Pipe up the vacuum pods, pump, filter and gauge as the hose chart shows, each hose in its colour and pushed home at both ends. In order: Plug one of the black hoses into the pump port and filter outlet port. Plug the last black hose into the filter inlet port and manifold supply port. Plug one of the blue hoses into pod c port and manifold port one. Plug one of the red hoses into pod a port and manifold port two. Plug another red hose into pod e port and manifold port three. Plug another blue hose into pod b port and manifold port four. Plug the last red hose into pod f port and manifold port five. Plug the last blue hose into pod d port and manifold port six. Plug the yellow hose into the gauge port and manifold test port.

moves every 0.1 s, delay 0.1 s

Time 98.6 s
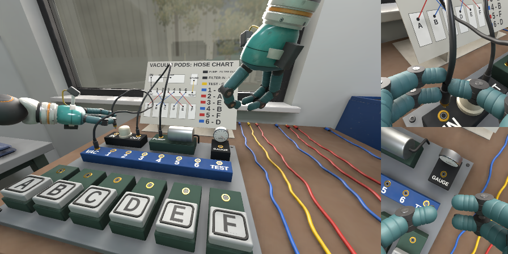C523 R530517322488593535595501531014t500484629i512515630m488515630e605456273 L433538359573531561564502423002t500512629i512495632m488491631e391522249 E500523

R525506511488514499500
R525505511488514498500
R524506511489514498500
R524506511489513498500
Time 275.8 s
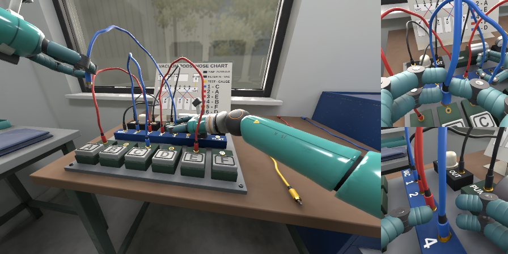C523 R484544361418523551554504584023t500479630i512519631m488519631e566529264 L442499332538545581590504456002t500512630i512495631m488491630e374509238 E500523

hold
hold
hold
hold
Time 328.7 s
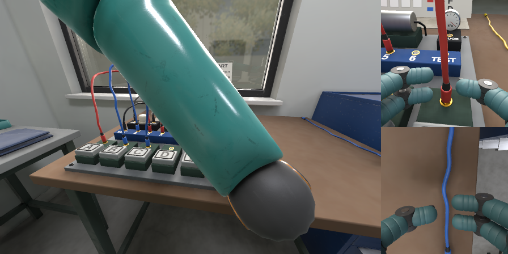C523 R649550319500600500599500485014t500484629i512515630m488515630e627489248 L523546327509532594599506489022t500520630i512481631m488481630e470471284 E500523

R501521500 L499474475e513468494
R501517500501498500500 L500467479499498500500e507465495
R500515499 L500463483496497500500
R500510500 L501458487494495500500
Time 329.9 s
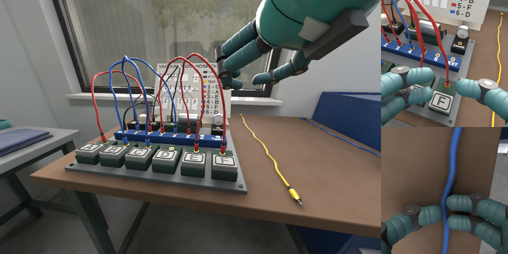C523 R649562319500600501600500491003t500490630i512510631m488510631e625494249 L524502308488560579599504512022t500520630i512481631m488481630e464437279 E500523

Rt500500499i500495500m500494500 L498451512496498500500
Ri500495500 L497450515
Rt500500499i500494499m500499499 L497449517
Rt500502499i500499499m500498499 L498464512
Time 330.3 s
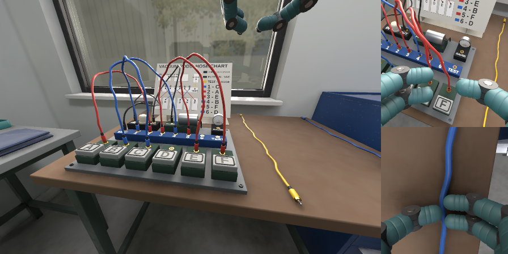C523 R650561319500600501600500491001t500488630i512507631m488507631e625494249 L523481312484565575599505516022t500520630i512481631m488481630e459428276 E500523

Rt500505498i500498498m500497498 L499485506
Rt500508496i500496497m500494497 L500497502
Ri500495497
Rm500494497
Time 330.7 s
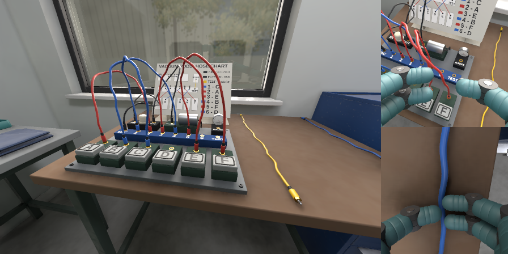C523 R650561319500600501600500491000t500489630i512506630m488507631e625494249 L522472316484564575599505516022t500520630i512481631m488481630e457424275 E500523

Rt500507496
hold
L501500501
hold
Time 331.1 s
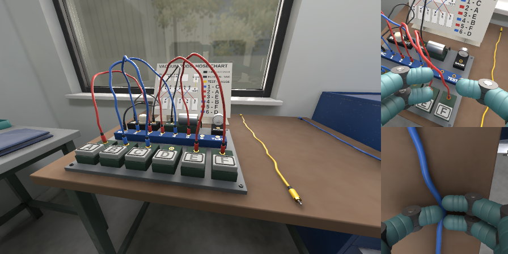C523 R649562319500600501600500491000t500490629i512506630m488506630e625494249 L522472316484564575599505516022t500520630i512481631m488481630e457424275 E500523

hold
hold
R499489500 L508500505498506496500t500501500i500499500m500499500
R498475500500500500500 L515500510495512493500
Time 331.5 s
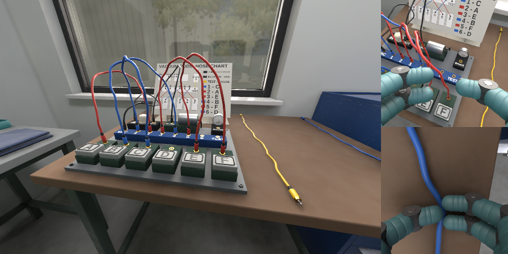C523 R649562319500600501600500491000t500490629i512506630m488506630e625494249 L522472316484564575599505516022t500520630i512481631m488481630e457424275 E500523

R495467503503499500500e508489491 L516499511495515491500
R489468504505498501500e509491489 L516500511495516491500i500499500
R482471506507496501500e509492487 L517500511495516492500
R476473509509494501500e509492486 L518501512495515492500
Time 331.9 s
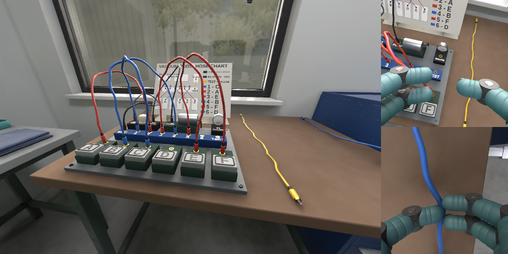C523 R647550320500600505600501492000t500490629i512506631m488506631e629490245 L530472320507570571600494496024t500521630i512480631m488480630e451427278 E500523

R470473512511493501500e509493486 L518501512496515491500
R464474514513492502500 L517503511497515491500e488514508
R461474515515492503500 L517503510499515492500
R461473515515492503500 L519501508503514492500
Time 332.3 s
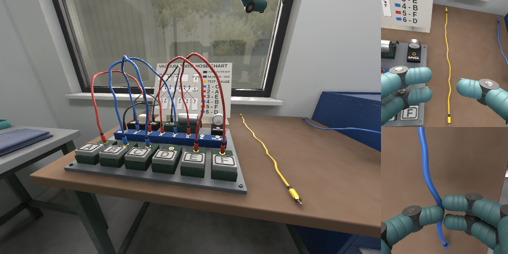C523 R634538325497598520600502503000t500490629i512506631m488506631e632487239 L538473325530572562595482475024t500521630i512479631m488480630e446433281 E500523

R461476514515491502500 L521508507506513492500
R462475516515492502500 L522510506508513492500
R463474516515492502500m500494497 L522510506510512492500
R462473516514492503500 L522511506511512492500
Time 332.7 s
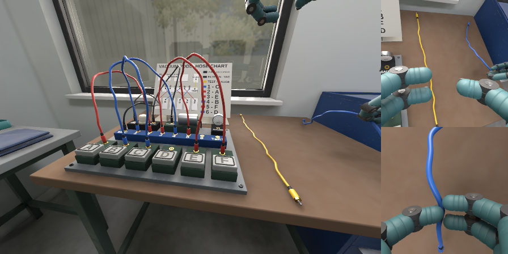C523 R617526332491591541599502516000t500490629i512506631m488506631e634486235 L548474327550563559585474455024t500521630i512479631m488480630e443440284 E500523

R464471516514493503500 L521512505511511492500
R465470517514494504500i500494497 L520516505510510493500
R466469517513495504500 L518523505508509494500
R466468517513495504500e493507513 L515530505506507495500
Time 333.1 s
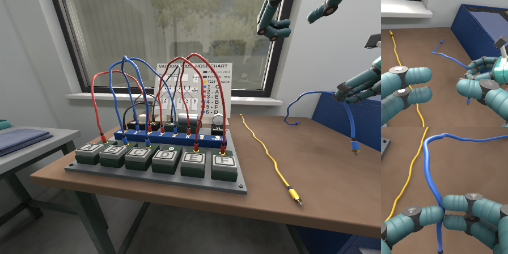C523 R601514340482580558596502527000t500490629i512506631m488505631e633486237 L557479329566548557573473437024t500521630i512479631m488480630e444450287 E500523

R466468517513495503500 L512537506504504497500
R466468517512495504500 L510544505502502498500
R467467517512495504500 L508548505501501499500
R470470516512495503500t500507496 L506549505
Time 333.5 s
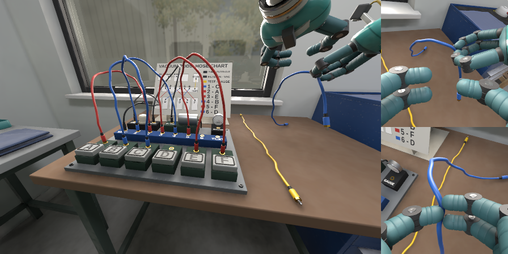C523 R585499347474567570594501534000t500490629i512506631m488505631e630488243 L563494331573541555567474431024t500521630i512479631m488480630e446465289 E500523

R481481510508497502500 L503531503e505521499
R493494503 L500511501
hold
hold
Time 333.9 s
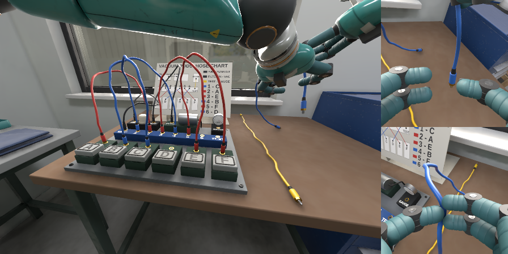C523 R577490352469558576592500538000t500491629i512506631m488505631e627489248 L565507332573540555567474430024t500521630i512479631m488480630e448474288 E500523

L500500500
hold
hold
L500499500
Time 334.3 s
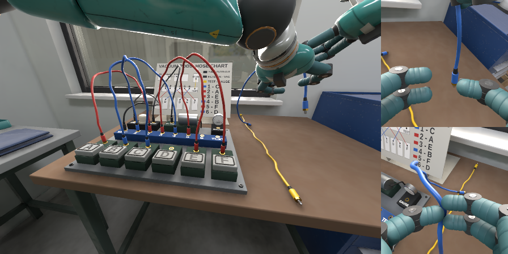C523 R577491351469558576592500538000t500491629i512505631m488505631e627489248 L565507332573541555567474430024t500521630i512479631m488480630e448475289 E500523

hold
hold
hold
hold
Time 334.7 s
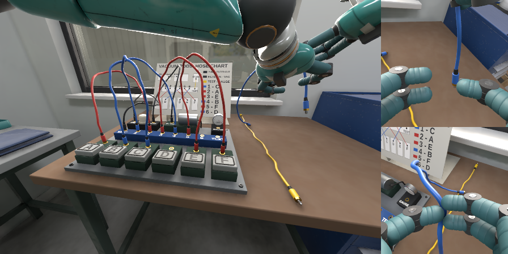C523 R577491351469558576592500538000t500491629i512505631m488505631e627489248 L565507332573541555567474430024t500521630i512479631m488480630e448474289 E500523

hold
hold
hold
hold
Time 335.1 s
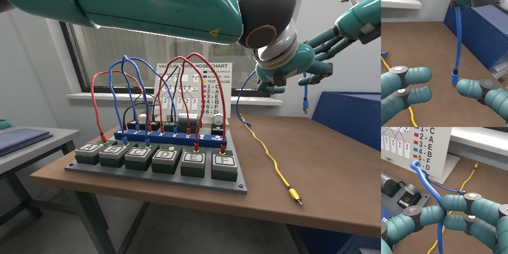C523 R577491351469558576592500538000t500491629i512505631m488505631e627489248 L565507332573541555567474430024t500521630i512479631m488480630e448474289 E500523

hold
hold
hold
hold
